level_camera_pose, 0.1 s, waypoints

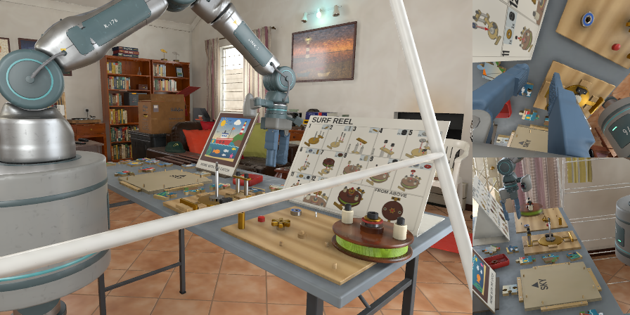R 110 183 1029, -7 100 -6, -67 -9 -73, 40. Base. Camera 1111, 0 16 99, 100 -1 0
R528546507493600494433491427040 B500500500

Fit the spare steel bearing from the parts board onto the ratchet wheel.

R531546494493600494430491430040 B500501500
